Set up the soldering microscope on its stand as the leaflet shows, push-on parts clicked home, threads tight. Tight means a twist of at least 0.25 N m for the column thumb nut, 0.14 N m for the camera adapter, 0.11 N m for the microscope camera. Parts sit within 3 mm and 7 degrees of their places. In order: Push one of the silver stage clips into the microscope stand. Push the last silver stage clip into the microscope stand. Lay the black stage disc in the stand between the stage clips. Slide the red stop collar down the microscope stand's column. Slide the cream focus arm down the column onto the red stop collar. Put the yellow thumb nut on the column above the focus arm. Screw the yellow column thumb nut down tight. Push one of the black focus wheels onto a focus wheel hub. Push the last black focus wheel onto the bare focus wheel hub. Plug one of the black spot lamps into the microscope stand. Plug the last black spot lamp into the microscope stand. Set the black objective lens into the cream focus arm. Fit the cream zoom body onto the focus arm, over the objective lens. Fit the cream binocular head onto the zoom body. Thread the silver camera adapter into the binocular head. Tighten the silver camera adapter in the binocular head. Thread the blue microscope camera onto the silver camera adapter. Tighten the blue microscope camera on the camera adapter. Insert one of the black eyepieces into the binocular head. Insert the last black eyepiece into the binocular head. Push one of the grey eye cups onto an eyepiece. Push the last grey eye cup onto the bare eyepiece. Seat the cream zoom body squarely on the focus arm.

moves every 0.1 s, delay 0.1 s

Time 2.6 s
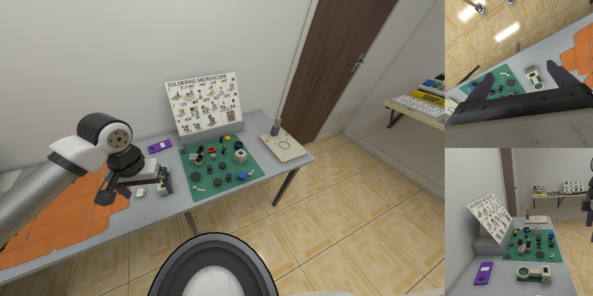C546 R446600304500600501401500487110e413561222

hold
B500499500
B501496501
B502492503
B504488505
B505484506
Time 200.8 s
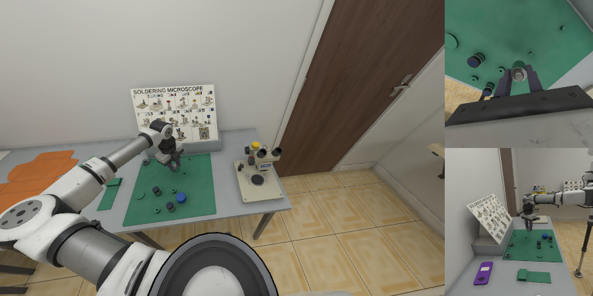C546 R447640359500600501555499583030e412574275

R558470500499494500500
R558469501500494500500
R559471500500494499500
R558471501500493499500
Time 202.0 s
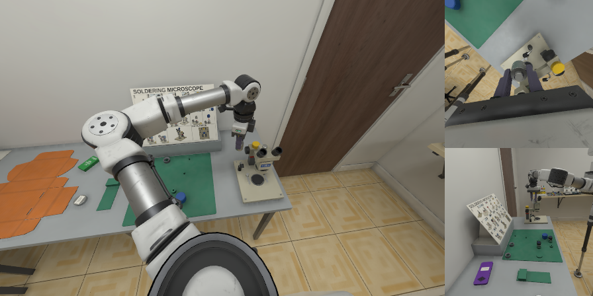C546 R522602359500600500531500595030e443551314

R551481501501494500500
R542492501501495500500
R524507501
R509517500
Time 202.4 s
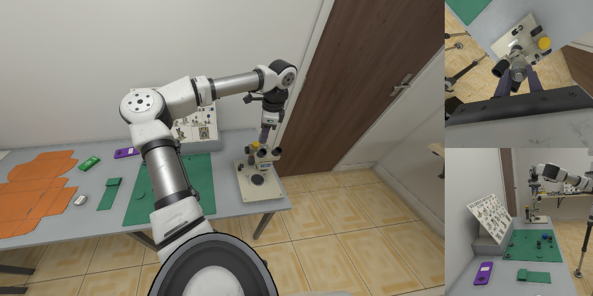C546 R543594359500600501522499597030e460544323

R500514500500500499500
R499505500
hold
hold
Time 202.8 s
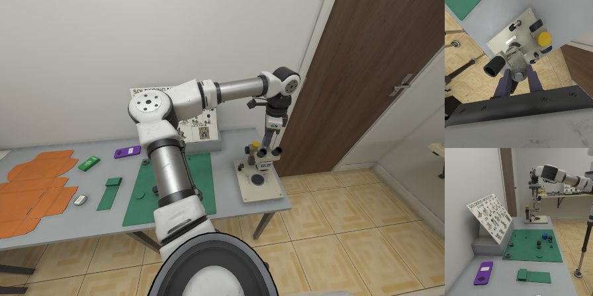C546 R545598359500600501522499598030e462546324

R500503500
R500505500
R500506500e498507502
R500506500
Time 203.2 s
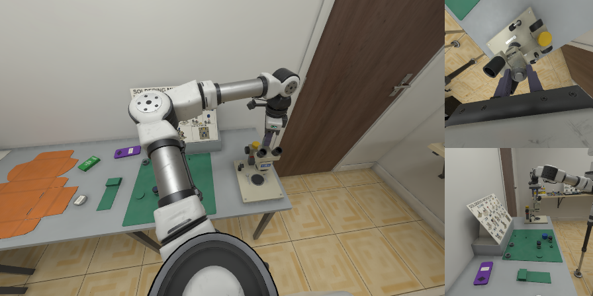C546 R546599359500600501522499598030e461546324

R500506500
R500506499
hold
hold
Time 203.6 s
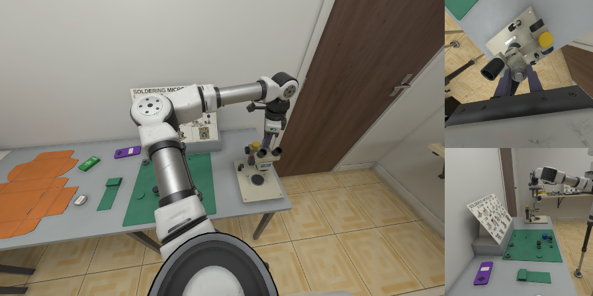C546 R545602359500600501522499598030e461549325

R501503499499514500500
R501503499499529500500
R500503499499543500500
R500503499499553500500
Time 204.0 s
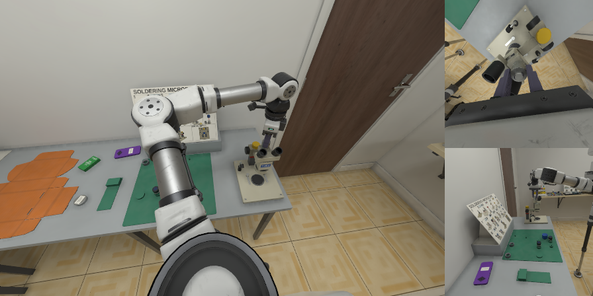C546 R546602359500600501540499591030e461550326

R500503499499557500500
R500503499499558500500
R500503499499558500500
R500503499500559500500e501516504
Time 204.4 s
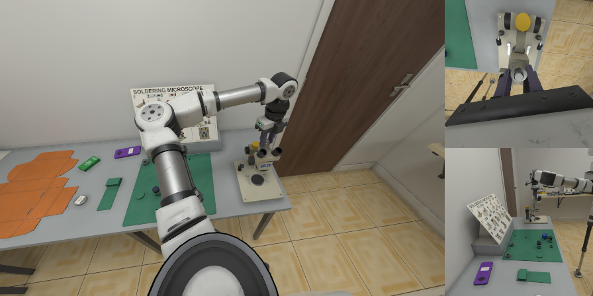C546 R545602360501600501593499536030e461555327

R500502499500559500500
R500503499500558501500
R500503499499558501500e500499500
R500503499499558501500e499496499
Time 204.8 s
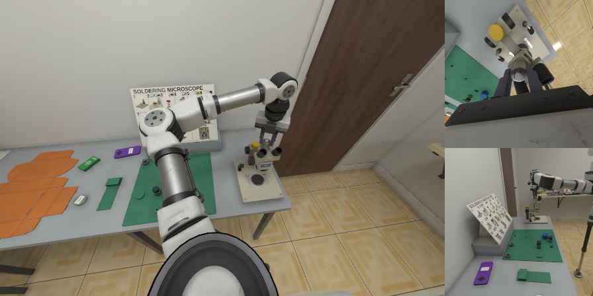C546 R546602359501600501589500455030e461559328

R499503499500558500500
R499503500500558500500
R500503500500558501500e500500500
R500503500500558501500e500495499
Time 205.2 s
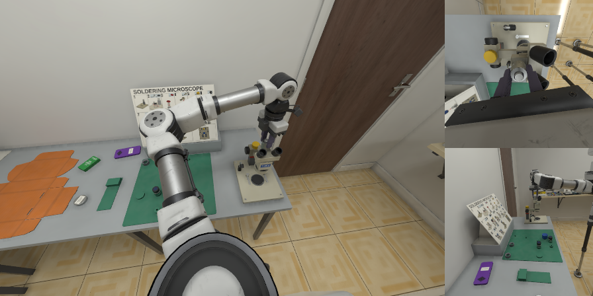C546 R546602359502600501526500403030e461560328

R499503500500558501500
R500503500500559501500
R500503500500559500500e500500500
R500503500500558500500e499493498
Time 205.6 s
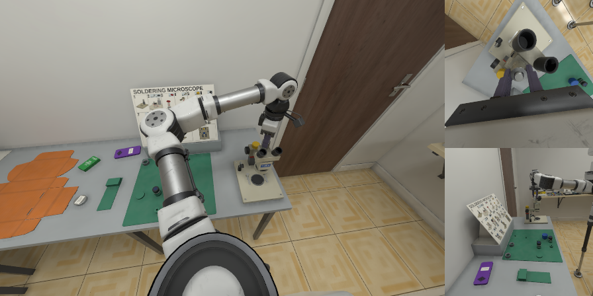C546 R546602359501600500446501416030e461560328

R500503500500558500500
R500503500500558500500
R500503500500558500500e502505502
R500503500500558500500e499496499
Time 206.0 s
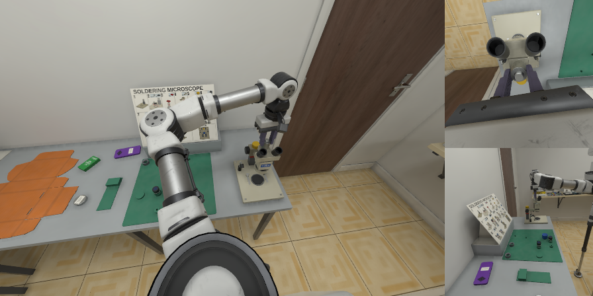C546 R546602359501600500401501484030e461560328

R500502500500558500500
R501501500500556500500
R501501500500547500500
R501500500500535500512
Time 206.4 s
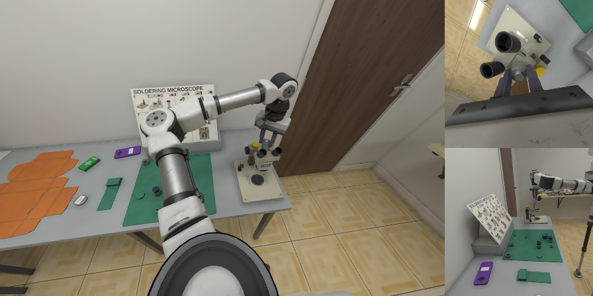C546 R545602359500600500421500562030e462560328

R501500500500519500500
hold
R500500500
hold
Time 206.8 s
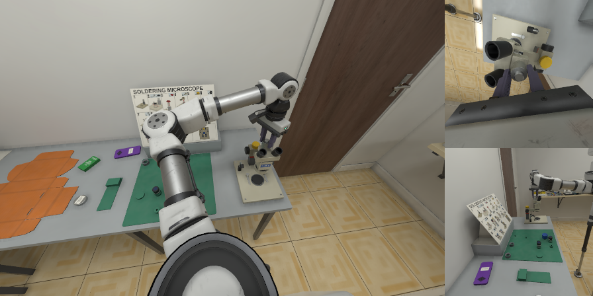C546 R546602359500600500445500583040e462561329

hold
R500500500500498500500
R500501500500487500500
R500501500500472500500
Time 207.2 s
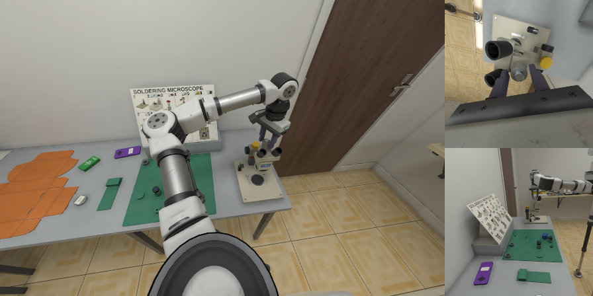C546 R546602359500600500442500582042e462562329

R499501500500458500500
R500500500501448500500
R500500500501444500500
R500500500500443500500
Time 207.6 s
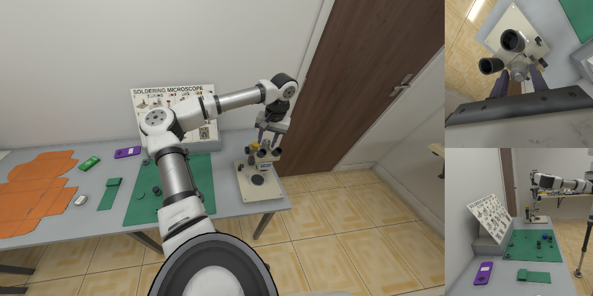C546 R546603359500600501405500531042e461559328

R500500500500443499500
R500500500500443499500
R499500500500443500500
R499500500500443500500
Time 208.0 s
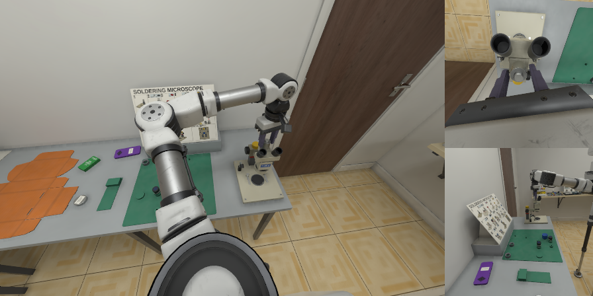C546 R546603359501600500413501451042e461554327

R500500500500443500500
R500500500500442500500
R500500500500442500500
R500500500500443500500e501491497
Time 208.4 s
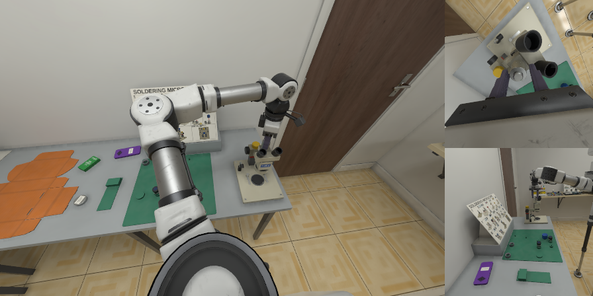C546 R545603359500600500479500402042e461548325

R500500500500443500500e500498499
R500500500500443500500
R500500500501443500500e499502500
R500500500501443500500
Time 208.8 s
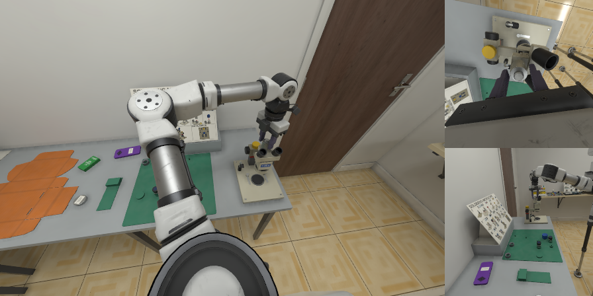C546 R545602359500600500558500418042e462545324

R500501500500443500500e500499500
R500499500500443500500e501503502
R501500500500443500500
R500500500500445500500e500500500
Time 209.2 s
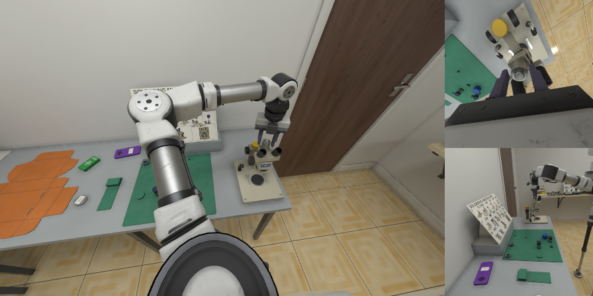C546 R545603359501600500599499488042e461546324

R500500500500454500500e498505501
R500501500500467500500
R500500500500482500500
hold
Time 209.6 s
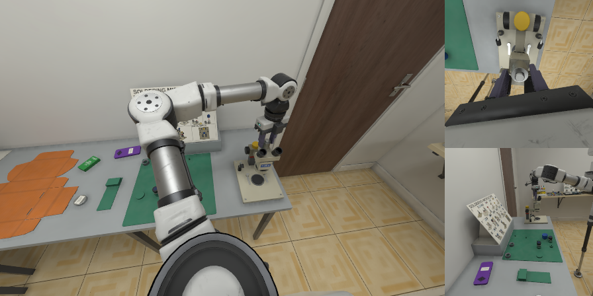C546 R545603359501600500589499546042e461546324

hold
hold
R501500501
R501500501500500500492
hold
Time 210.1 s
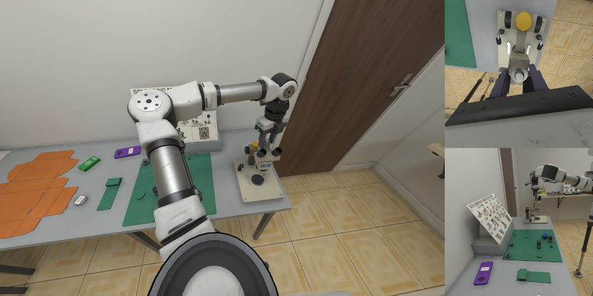C546 R546602359501600500588499547042e461545324

hold
hold
hold
R500500500500500500492
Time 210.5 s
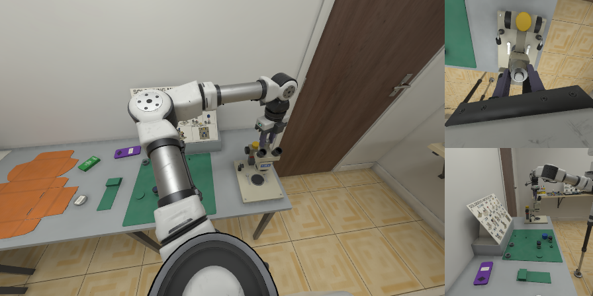C546 R546602360501600500588499548034e462546324

hold
R500500500500500500492
hold
R500500500500500500492
R500500500500502500500
R500501500500514500500
R500501500500528500500
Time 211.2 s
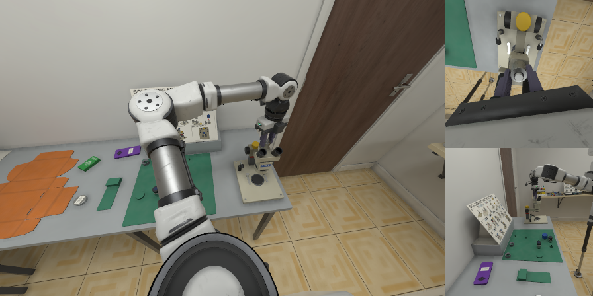C546 R546602360501600500588499547030e462546324

R500502500500542500500
R500503499500552500500
R500503499500556500500e499518505
R500503500500557500500
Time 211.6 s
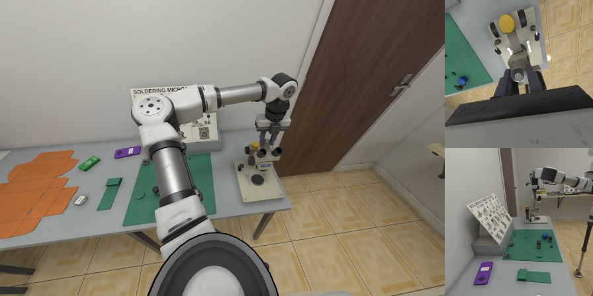C546 R546603360501600500600499493030e461550326

R500503500500558500500
R500503500500558500500
R500503500500557500500
R500503500500557500500
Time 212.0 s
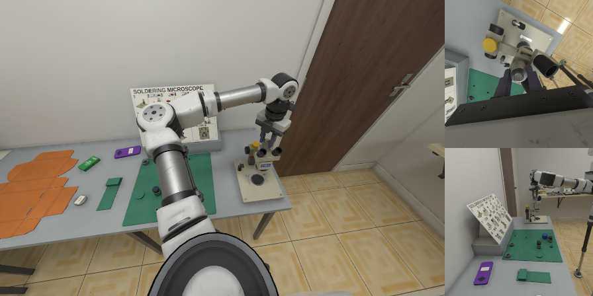C546 R546602360500600500562500421030e461555327

R500503500500557500500
R500503500500557500500
R500503500500557500500e498503500
R500503500500558500500e499497499
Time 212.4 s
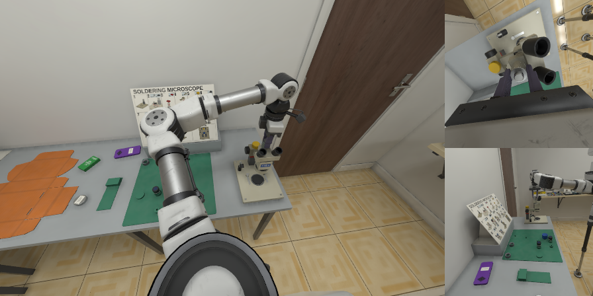C546 R546603360500600501484501401030e462559328

R500503500500558500500
R500503500500557500500
R500503500500557500500e500505501
R500503500499557500500e500494499
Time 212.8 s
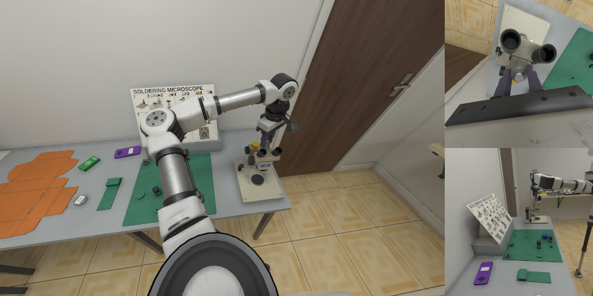C546 R546603360501600501416501445030e461560328

R500503500500557500500
R500503500500557500500
R500502500500558501500
R500501500500556501500
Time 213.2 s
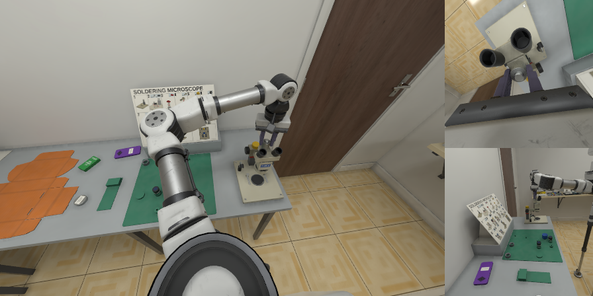C546 R546603360501600501403501525030e461560328

R500501500500546501500
R500500500500533501512
R500500500500518501500
hold
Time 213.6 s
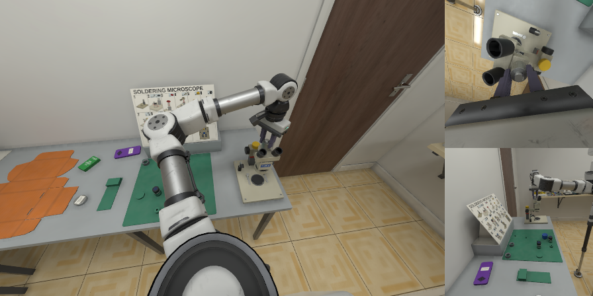C546 R546603359501600500439500580030e462563329

hold
hold
R500500501500500500500
R500500500500498500500
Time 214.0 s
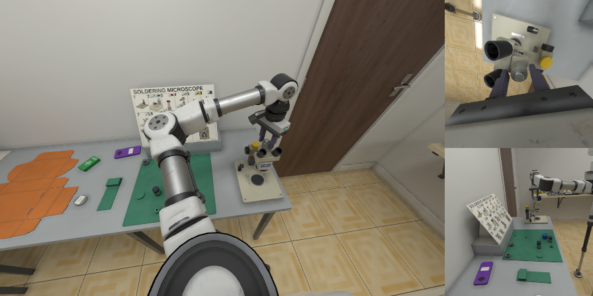C546 R546603359500600500444500583042e462563329

R500500500500486500500
R500500500500472500500
R500500500500457500500
R500500500500448500500
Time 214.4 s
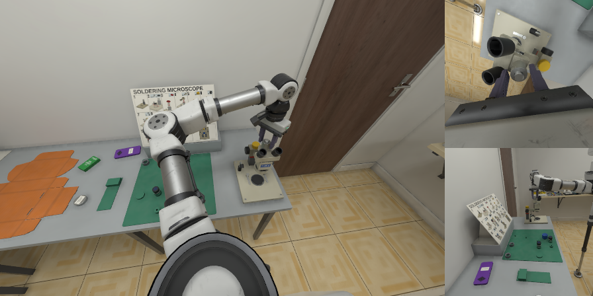C546 R546603359500600500429500570042e462562329

R500500500500444500500
R500500500500443500500
R500500500500442500500
R500500500500442500500
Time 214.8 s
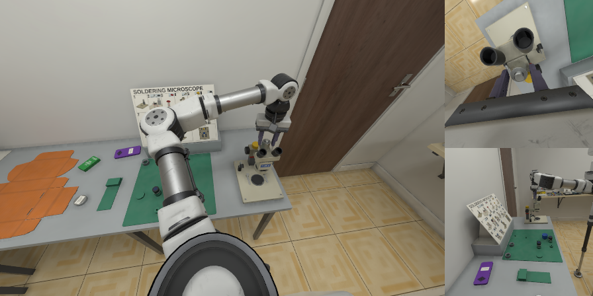C546 R546603359500600500400500499042e462558328

R500500500500443500500
R500500500501443500500
R499500500501443500500
R500500500500442499500
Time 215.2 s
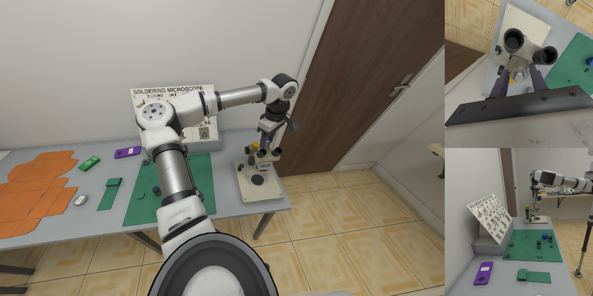C546 R546603360500600500434500425042e462553327

R500500500500442499500
R500500500500443500500
R500500499500443500500
R500500500500443500500e500497499
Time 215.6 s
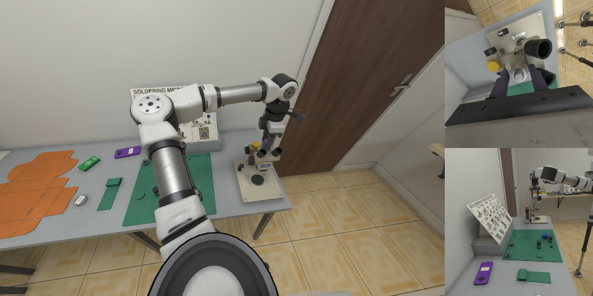C546 R546603359500600500512500401042e462547325

R500500500500443500500e499504501
R500501500500442500500
R500500500500442500500e500501500
R500499500501443500500e500503501
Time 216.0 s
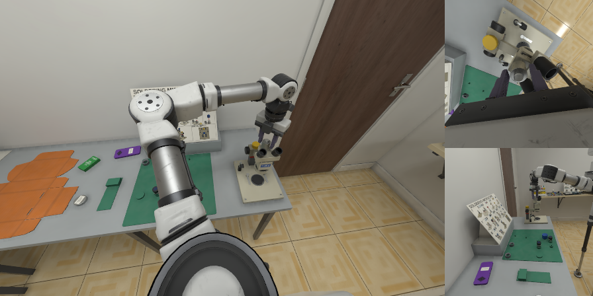C546 R546603359501600500582500442042e462545324

R500500500500443500500e501499500
R500500500500445500500e501501501
R500500500500454500500
R500500500500467500500
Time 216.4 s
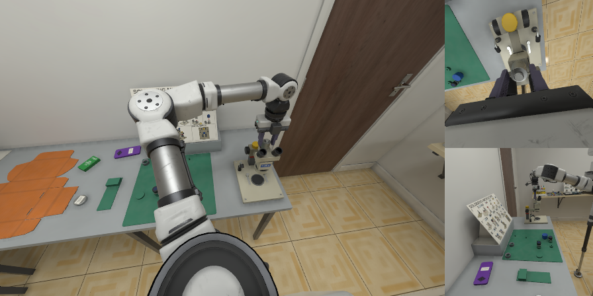C546 R546603359501600500598499521042e462546324

R500500500500482500500
R500500500
R500500500500499500500e500503501
hold
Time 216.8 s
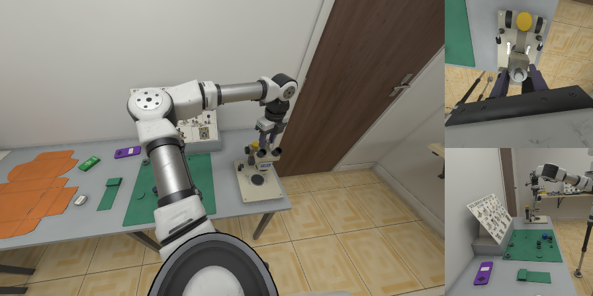C546 R546603359501600500586499550042e462544324

hold
hold
R500500500500500500492
hold
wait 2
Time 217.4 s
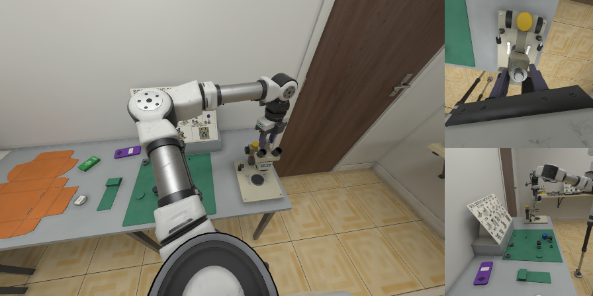C546 R546603359501600500586499550042e462545324

R500500500500500500492
hold
R500501500500500500492
hold
R500501500500503500492
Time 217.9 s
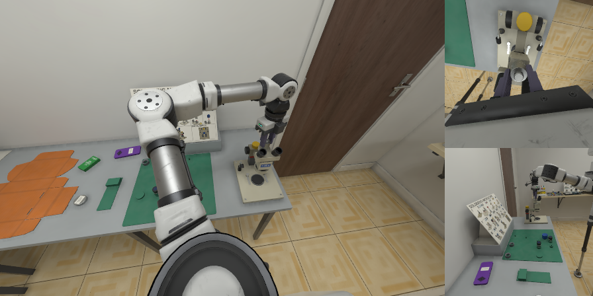C546 R546603359501600500586499550030e462545324

R500501500500514500500
R500502500500528500500
R500503500500542500500
R500503500500552500500
